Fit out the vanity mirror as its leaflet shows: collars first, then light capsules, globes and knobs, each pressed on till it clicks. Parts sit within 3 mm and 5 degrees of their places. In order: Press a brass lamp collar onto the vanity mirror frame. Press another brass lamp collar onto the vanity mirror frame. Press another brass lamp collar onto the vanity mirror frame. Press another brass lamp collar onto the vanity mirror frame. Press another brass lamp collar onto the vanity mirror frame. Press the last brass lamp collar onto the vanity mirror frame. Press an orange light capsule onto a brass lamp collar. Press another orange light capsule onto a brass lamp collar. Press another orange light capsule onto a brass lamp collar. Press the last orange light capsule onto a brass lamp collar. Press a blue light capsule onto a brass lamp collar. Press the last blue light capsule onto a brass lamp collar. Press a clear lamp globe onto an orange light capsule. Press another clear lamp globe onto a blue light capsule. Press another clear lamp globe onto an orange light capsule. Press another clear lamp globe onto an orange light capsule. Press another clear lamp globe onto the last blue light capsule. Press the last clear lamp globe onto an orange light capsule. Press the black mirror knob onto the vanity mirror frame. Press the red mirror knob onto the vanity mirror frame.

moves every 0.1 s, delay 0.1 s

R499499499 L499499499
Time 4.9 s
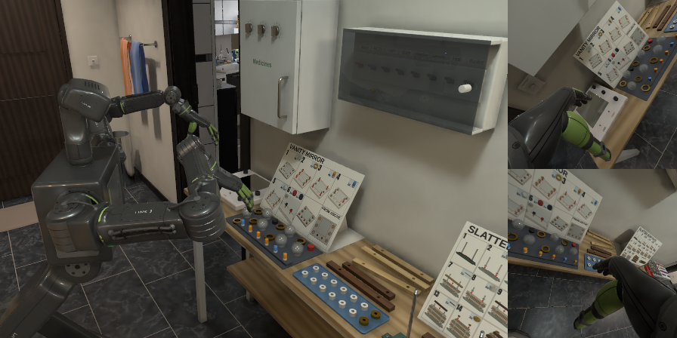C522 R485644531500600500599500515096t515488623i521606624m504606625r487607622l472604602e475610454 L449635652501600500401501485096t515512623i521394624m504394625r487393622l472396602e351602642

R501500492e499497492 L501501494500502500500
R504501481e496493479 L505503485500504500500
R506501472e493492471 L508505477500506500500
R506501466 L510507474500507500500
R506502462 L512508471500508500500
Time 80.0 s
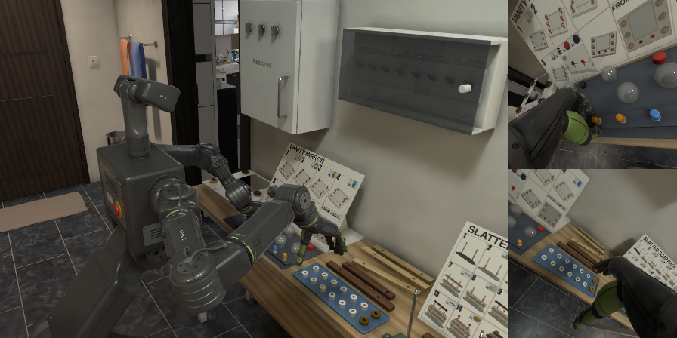C522 R545652481500600500583500555096t515488623i521606624m504606625r487607622l472604602e477621412 L506696579500600500447500415007t515470624i515438625m506457574r490460566l479461560e456639625

Lt499497500i500504500
Lt499497500i500504500
Lt500497500i501504500
Lt500496500i500504500
Lt501497499i501503499
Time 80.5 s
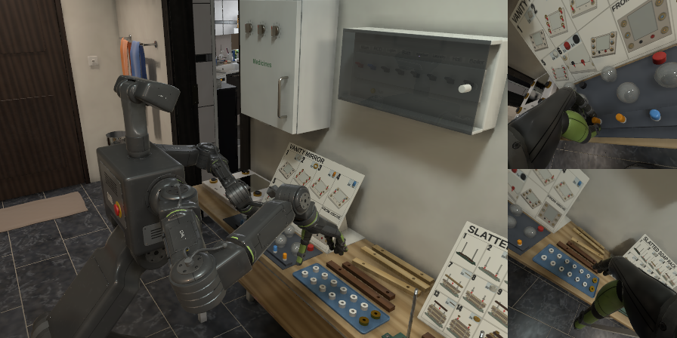C522 R545652481500600500583500555096t515488623i521606624m504606625r487607622l472604602e477621412 L506696579500600500447500415002t515467624i516442626m506457574r490460566l479461560e456639625

Lt501493498i501507497m500500497r500500497l500500498
hold
Lt501492498i501507498m500500497l500500497
Lm500500497r500500497
Lm500500497l501500498
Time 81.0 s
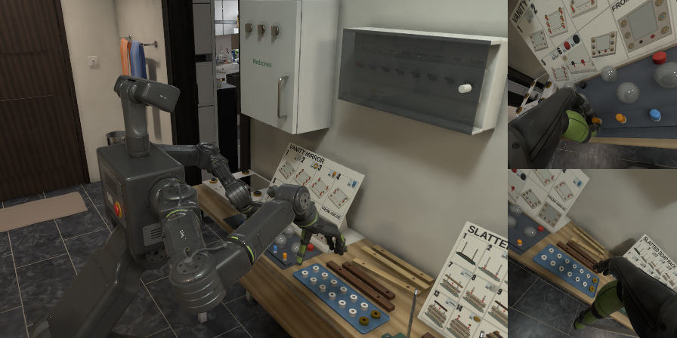C522 R545652481500600500583500555096t515488623i521606624m504606625r487607622l472604602e477621412 L506696580500600500447500415001t515466624i516443625m506456570r491460562l479461557e456639625

Lm500500497r499500497l500500498
L499498501
L499493501m500500497r500500497l500500498
L499485501e504485499
L500475500m500500497r500499498l501499498e506470500
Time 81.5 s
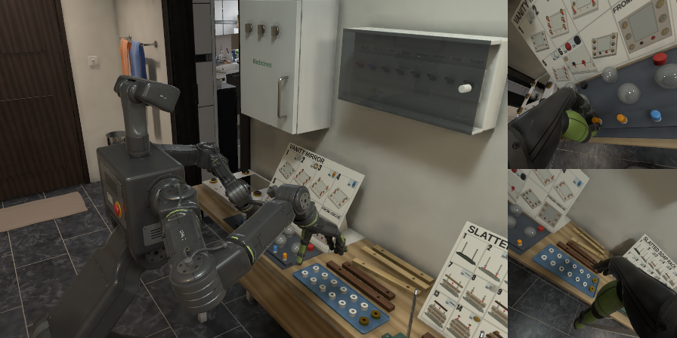C522 R545652481500600500583500555096t515488623i521606624m504606625r487607622l472604602e477621412 L506693580500600500447500415001t515466624i516443625m506456566r490460558l479461554e456636625

L499468502e505461501
L497470514e496467510
L496479529m500499499r500498499l500499499e485480521
L495488544e475489529
L494494553
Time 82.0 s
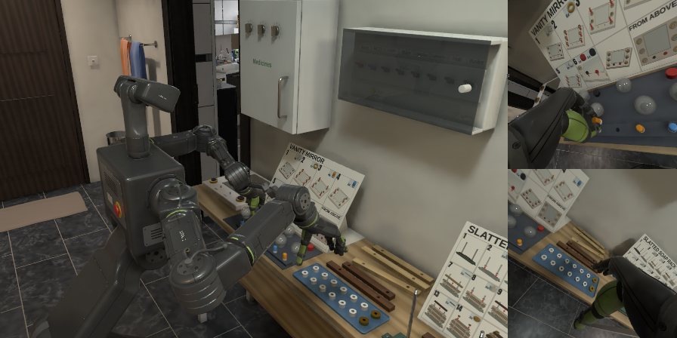C522 R545652481500600500583500555096t515488623i521606624m504606625r487607622l472604602e477621412 L505680591500600500447500415002t515466624i516443625m506455564r490458557l479459552e451622634

L493498556
L494499557500499500500
L494499555e465495524
L494499556e464500522
L493499556
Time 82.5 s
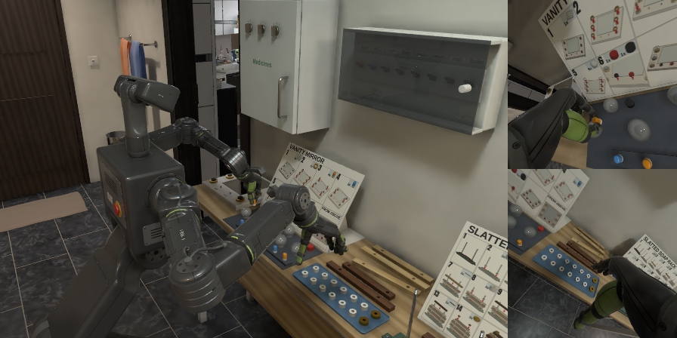C522 R545652481500600500583500555096t515488623i521606624m504606625r487607622l472604602e476621412 L502680621500600500448500415002t515466624i516443625m506455564r490458557l479459552e431621649

L493500557
L494500555
L494499556
L493499556e474499509
L493499556500499500500e477497505
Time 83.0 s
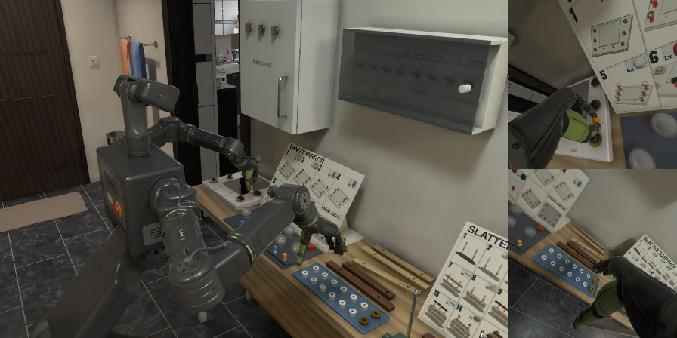C522 R545652481500600500583500555096t515488623i521606624m504606625r487607622l472604602e476621412 L499680651500600500448499415002t515466624i516443625m506455564r490458557l479459552e413622656

L494499557e481499505
L494499555e485502504
L494499555501499499500e488501503
L493500556e492501502
L493499557e497501501
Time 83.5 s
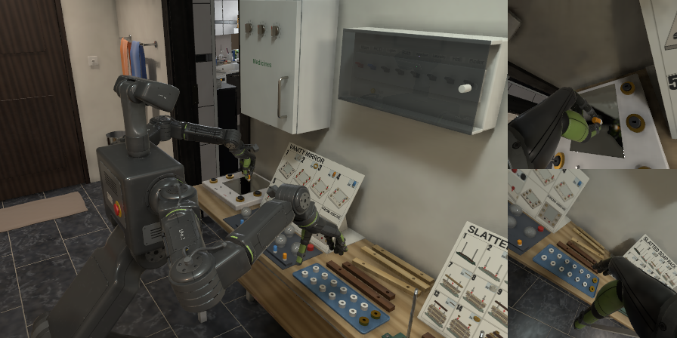C522 R545652482500600500583500555096t515488623i521606624m504606625r487607622l472604602e476621412 L495680682500600500449500414002t515466624i516443625m506455564r490458557l479459552e406622658

L494499556e502502500
L495499555e506503498
L494500555e511505497
L494502552e517506496
L496504545
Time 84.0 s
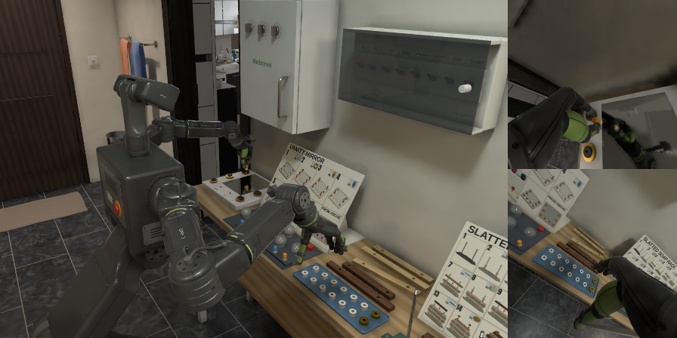C522 R545652482500600500583500555096t515488623i521606624m504606625r487607622l472604602e476621412 L492680712500600499449499414002t515466624i516443625m506455564r490458557l479459552e411624657

L497506532
L498507518
L499505507
L500501502
hold
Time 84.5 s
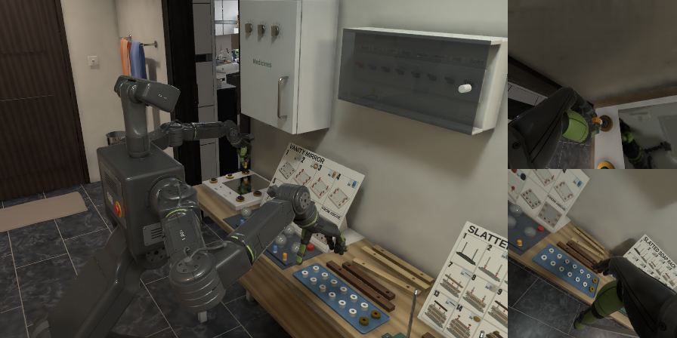C522 R545652482500600500583500555096t515488623i521606624m504606625r487607622l472604602e476622412 L491683722500600500449500414002t515466624i516443625m506455564r490458557l479459552e418627655

hold
L499502500501500499500
L499504500502500498500
L499504500
L499503500
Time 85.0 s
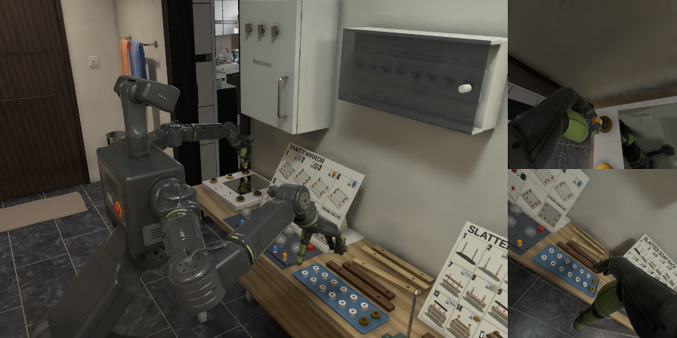C522 R545652482500600500583500555096t515488623i521606624m504606625r487607622l472604602e476622412 L491685722501600502449502414002t515466624i516443625m506455564r490458557l479459552e417628655

L499502500
L499502499
L499502499
L499502500
hold
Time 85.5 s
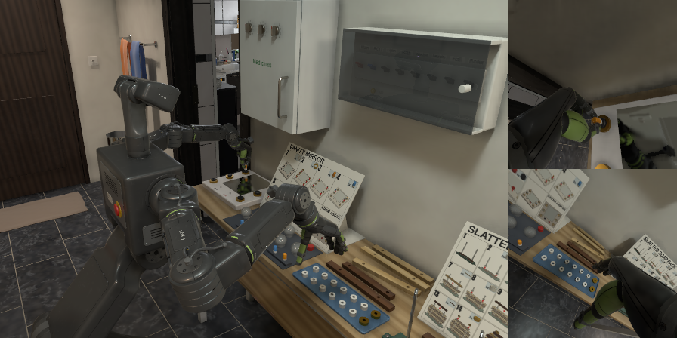C522 R545652482500600500583500555096t515488623i521606624m504606625r487607622l472604602e476622412 L491687722501600502449502414002t515466624i516443625m506455564r490458557l479459552e417629655

hold
hold
L499501500
L499503500
L499504500
L499504499
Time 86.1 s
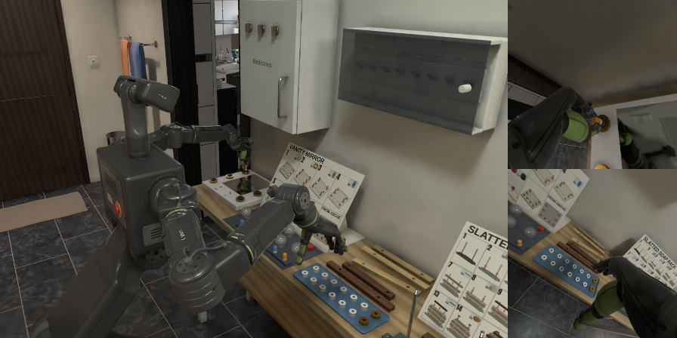C522 R545652482500600500583500555096t515488623i521606624m504606625r487607622l472604602e476622412 L491688722502600502449502414002t515466624i516443625m506455564r490458557l479459552e417629655

hold
hold
L499500500
L499497500
hold
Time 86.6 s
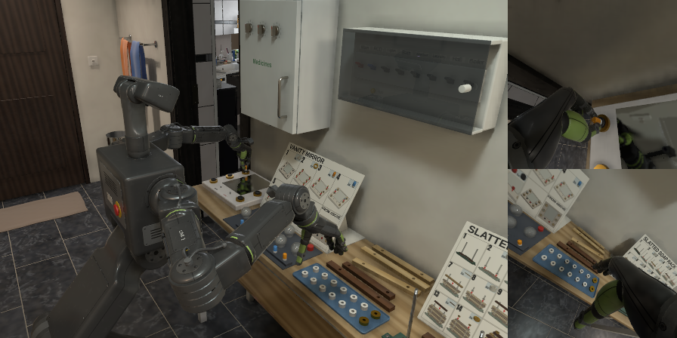C522 R545652482500600500583500555096t515488623i521606624m504606625r487607622l472604602e476622412 L491688722501600502449502414002t515466624i516443625m506455564r490458557l479459552e417629655

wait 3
Lt501494498i500505498
L499499500t500498500i500502500
Lt500501500i500499500
Lt500503500i500497500
L499500500t500504500i500496500
hold
Lt500501500i499497500m500501503r500501502l500501502
L500494499i499498500m500502504r500501504l500501503
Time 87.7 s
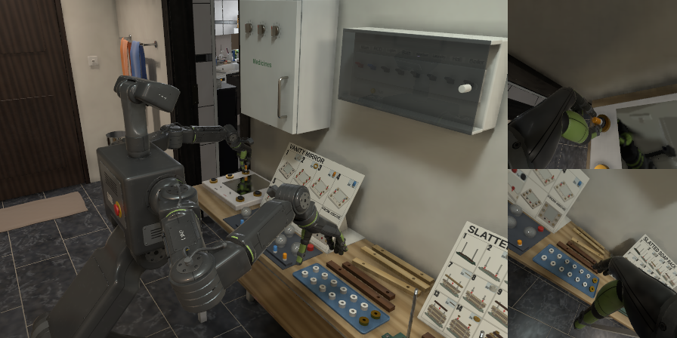C522 R545652482500600500583500555096t515488623i521606624m504606625r487607622l472604602e476622412 L491688722501600502449502414009t515471624i516438626m506455564r490458557l479459552e417629655

L500487500499500501500m500503505
L500481494498500502500i500498500m500500507r500503504l501502503
L502480481499501501500i500499500r500501505l501502503
L503484467
L504491455500501500500m500499502r499499503l500500502e478487507
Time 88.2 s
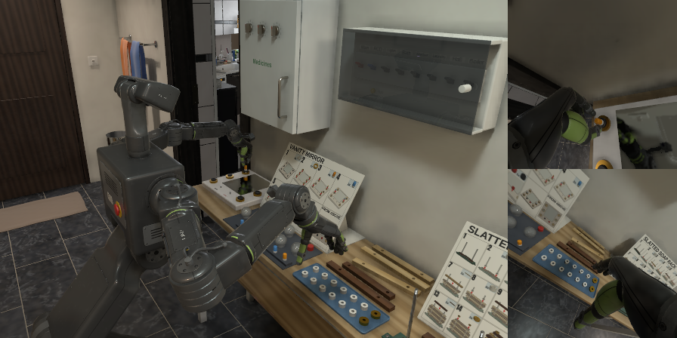C522 R545652482500600500583500555096t515488623i521606624m504606625r487607622l472604602e476622412 L492680717500600500449500414009t515470624i515436626m506457573r491460564l479462557e413625656

L506496448499502500500
L507499446499502500500l500500501
L507499447499502500500r500500501l500500501
L507500447499502500500
L506499446499502500500l500499501
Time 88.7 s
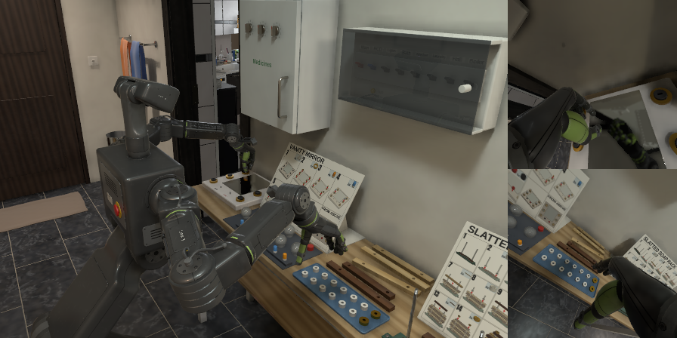C522 R545652482500600500583500555096t515488623i521606624m504606625r487607622l472604602e477622412 L496679689500600500446500416009t515470624i515436626m506456574r490460566l479462559e406622658

L506499446500502500500e506496499
L507499447500502501500e510495498
L507499447499502501500e514497497
L507501447499503500500e517499496
L507499447
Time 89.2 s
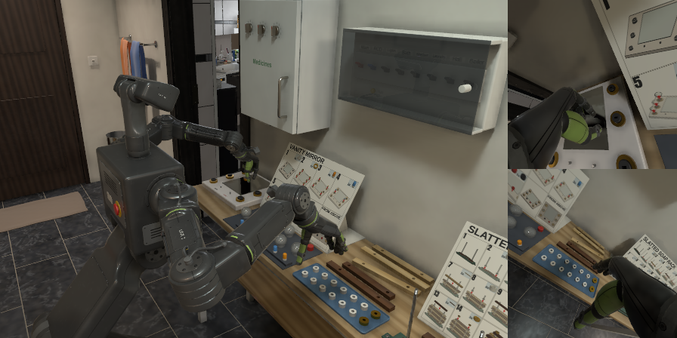C522 R545652481500600500583500555096t515488623i521606624m504606625r487607622l472604602e476621412 L500679660500600500443500418009t515470624i515436626m506456574r490460566l478461560e412620657

L506499448500502500500
L506500447499502501500
L507500448499502501500e528500490
L507499448500502500500e531498487
L506498449500503500500e531499485
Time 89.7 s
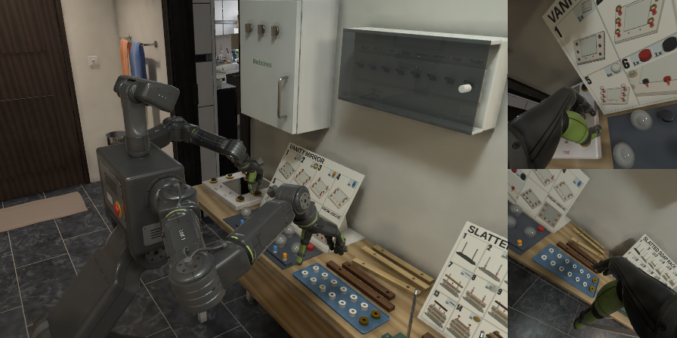C522 R545652481500600500583500555096t515488623i521606624m504606625r487607622l472604602e476621412 L505679631500600500440500420009t515470624i515436626m506456574r490460566l478461560e426621652

L506499448e534501482
L507499448499502500500e534500479
L507499447499502500500
L506500448500502500500
L507498448500502500500
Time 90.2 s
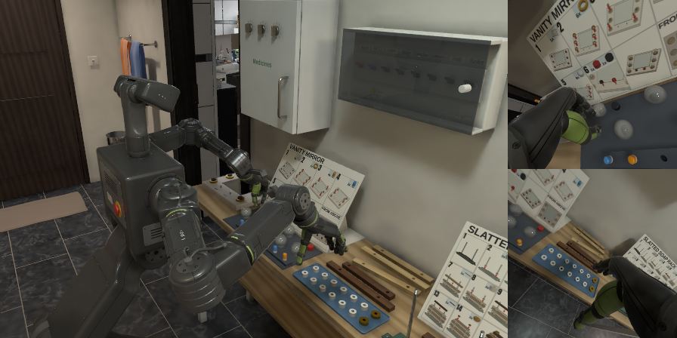C522 R545652481500600500583500555096t515488623i521606624m504606625r487607622l472604602e476621412 L509679602500600500437500423009t515470624i515436626m506456574r490460566l478461560e445621640

L506500449500502500500
L506501448500502500500e532501464
L506505451500502500500
L505511457500502500500
L503515469
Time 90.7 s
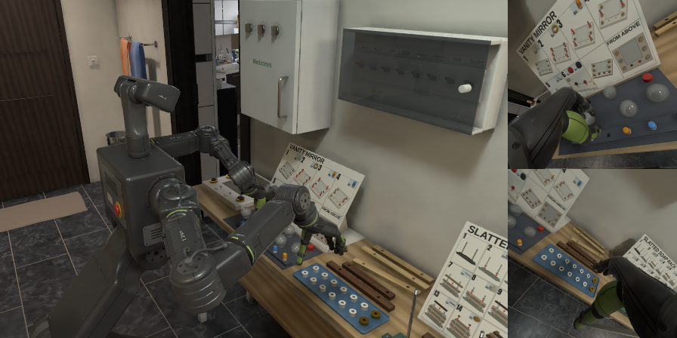C522 R545652481500600500583500555096t515488623i521606624m504606625r487607622l472604602e477622412 L513681575500600501434500425009t515470624i515436626m506456574r490460566l478461560e461624621

L501515484
L500511495e502514494
L499505499e500510498
Le500501500
hold
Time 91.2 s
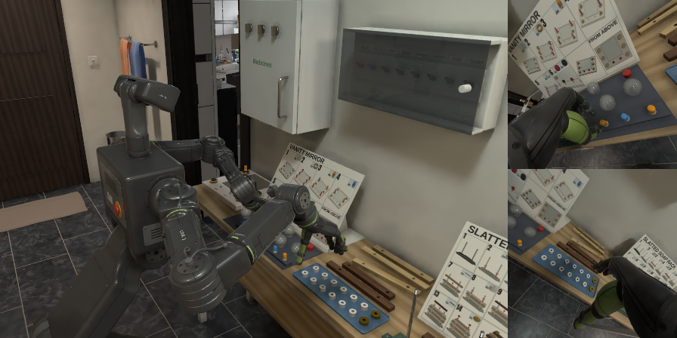C522 R545652482500600500583500556096t515488623i521606624m504606625r487607622l472604602e477621412 L514687568500600500434500425009t515470624i515436626m506456574r490460566l478461560e462629617

hold
L499507500e499513499
L500515501e497523499
L499517501
L499514501
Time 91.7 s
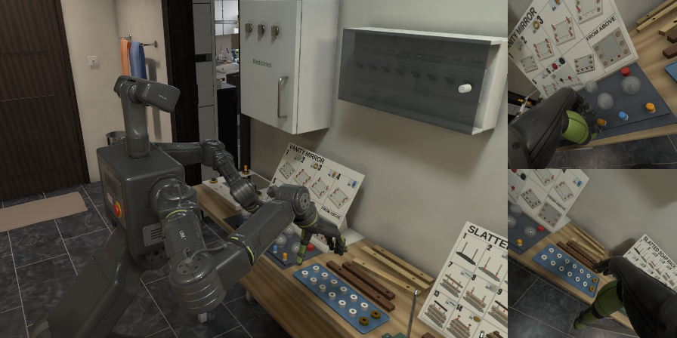C522 R545652481500600500583500555096t515488623i521606624m504606625r487607622l472604602e477621412 L514691568500600500434500425009t515470624i515436626m506456574r490460566l478461560e462635617

L499510500
L499506500
hold
L499500501
Lt500495500i500506500
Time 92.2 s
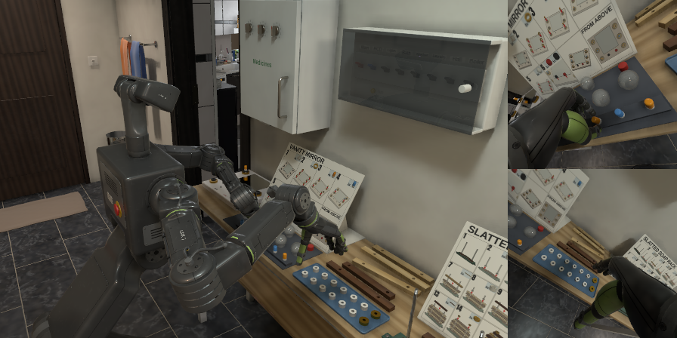C522 R545652481500600500583500555096t515488623i521606624m504606625r487607622l472604602e476621412 L514695568500600500434500425009t515470624i515436626m506456574r490460566l478461560e461637617

hold
Lt500495500i501506500
Lt500496500i501507500
Lt500498499i500504499
Lt501493498i501508497m500500498r500500497l500500498
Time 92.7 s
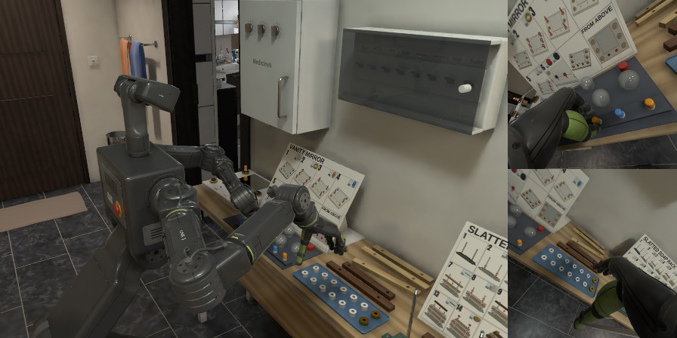C522 R545652481500600500583500555096t515488623i521606624m504606625r487607622l472604602e476621412 L514695568500600500434500425002t515466625i516442627m506456574r490460566l478461560e461637617

Lt501492497i501508496m500500497l501500497
Lt501490497i502509497m500500497r500500497
Lm500500497r500500497l501499497
Lm500500497r500500497
Li501509497m500500497r500500497l500500498
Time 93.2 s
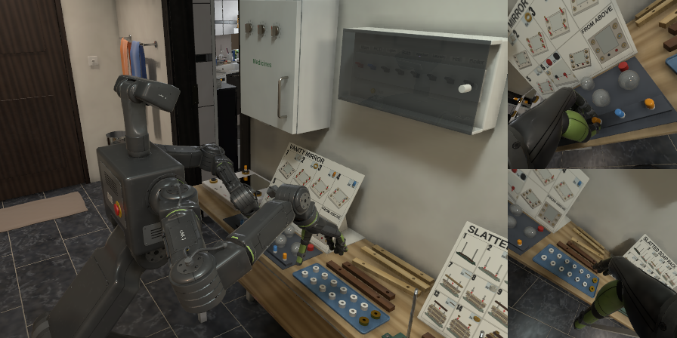C522 R545652481500600500583500555096t515488623i521606624m504606625r487607622l472604602e476621412 L514695568500600500434500425001t515466624i517443626m506456570r490460562l479460556e461637617

Lm500500497r500500497l500500498
L499493500
L499486500t501491498m500500497r500499498l500499498
L500475501
L499468503
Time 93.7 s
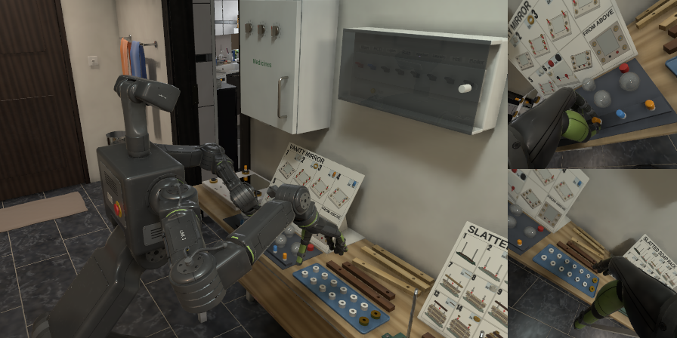C522 R545652481500600500583500555096t515488623i521606624m504606625r487607622l472604602e476621412 L514691568500600500434500425001t515466624i516443626m507456566r490459558l478459553e462635617

L493470513m500499498r500499499l500499499
L487478525e488477525
L482487539e479475535
L478494547r499499499e471485539
L476498551e464493541
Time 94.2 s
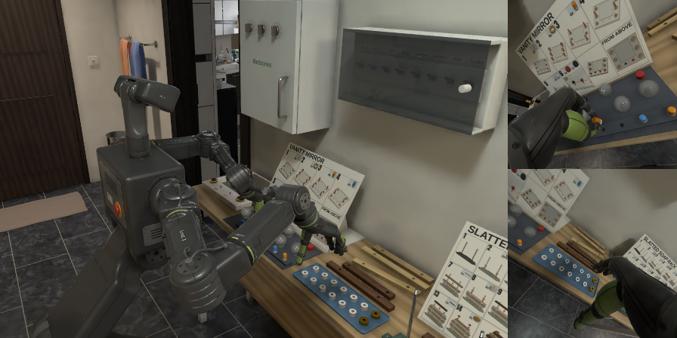C522 R545652481500600500583500556096t515488623i521606624m504606625r487607622l472604602e476621412 L508680581500600500434500425002t515466625i516443626m507455564r490458557l478458552e453625632

L476500551e460495539
L476499551e456497536
L476499550500499500500e454495532
L476500550
L476499550
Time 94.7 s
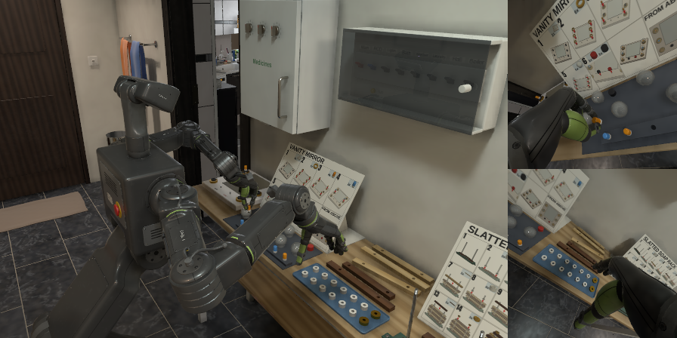C522 R545652481500600500583500555096t515488623i521606624m504606625r487607622l472604602e477622412 L495680608500600500434500425002t515466625i516443626m507455564r489458557l478458552e428623651

L476499550
L476499551
L476499550
L477499551500499500500
L477500551
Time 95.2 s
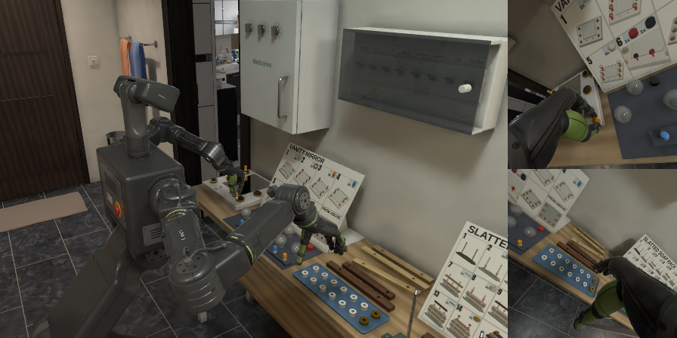C522 R545652481500600500583500555096t515488623i521606624m504606625r487607622l472604602e476622412 L482680636500600500434500425002t515466625i516443626m507455564r489458557l478458552e398623659

L476500551
L476499551
L477499550
L477500550
L477500551e471496495
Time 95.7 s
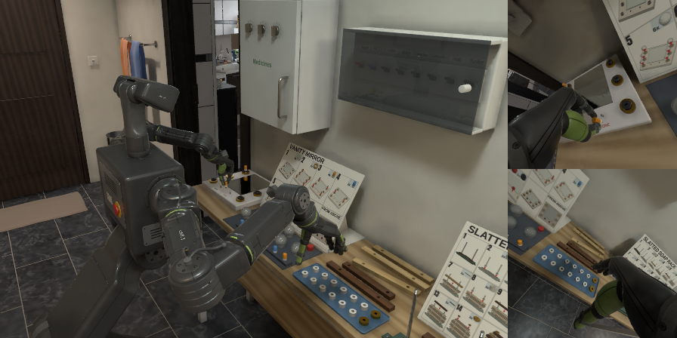C522 R544652481500600500583500555096t515488623i521606624m504606625r487607622l472604602e476622412 L470680663500600500435500424002t515466625i516443626m507455564r489458557l478458552e376623657

L477500552500499500500
L478500550
L478502546
L480504542
L487506530
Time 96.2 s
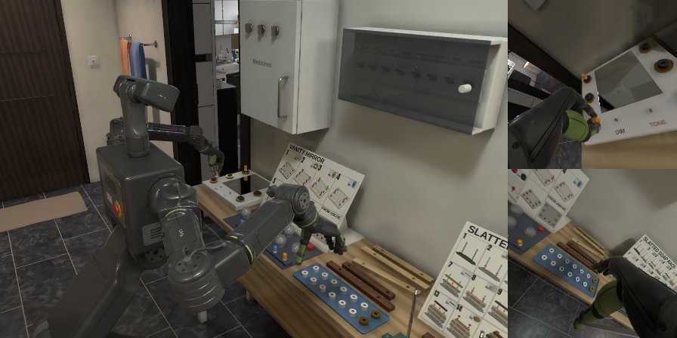C522 R544652482500600500583500555096t515488623i521606624m504606625r487607622l472604602e476621412 L457680690500600500435500424002t515466625i516443626m507455564r489458557l478458552e367623654

L492508518
L497505507
hold
hold
hold
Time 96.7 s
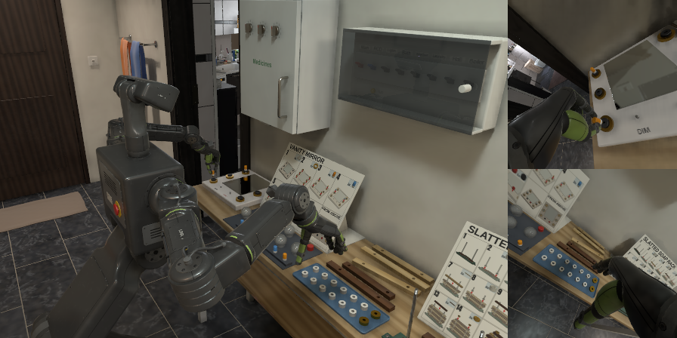C522 R544652482500600500583500555096t515488623i521606624m504606625r487607622l472604602e476621412 L454683697500600500435500424002t515466625i516443626m507455564r489458557l478458552e366623654

hold
L501500499
hold
L501500499t502491497
hold
hold
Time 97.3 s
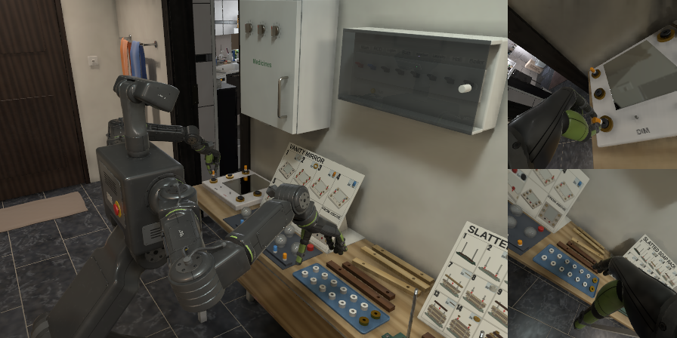C522 R544652482500600500583500555096t515488623i521606624m504606625r487607622l472604602e476621412 L454683696500600500435500424002t515466624i516443626m507455564r489458557l478458552e366623654

hold
L500502500501500499500
L500504500
L500505500501500500500
L500503500
